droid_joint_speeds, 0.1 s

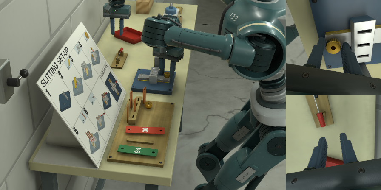R joints 99 37 -105 62 -79 85 -66, 590 -301 107, 1 0 -100, 100 -1 1, 25. L joints 99 3 -106 102 -84 72 166, 344 -64 50, 1 0 -100, 93 -37 1, 32. Torso joints 385. Base. Camera 216 1493 891, 12 -85 -52, -99 -15 1

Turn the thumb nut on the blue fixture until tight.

[0.00, 0.00, 0.00, 0.00, 0.00, 0.00, 0.00, 0.77, 0.00, 0.00, 0.00, 0.00, 0.00, 0.00, 0.00, 0.71, 0.000, 0.000, 0.000, 0.00]
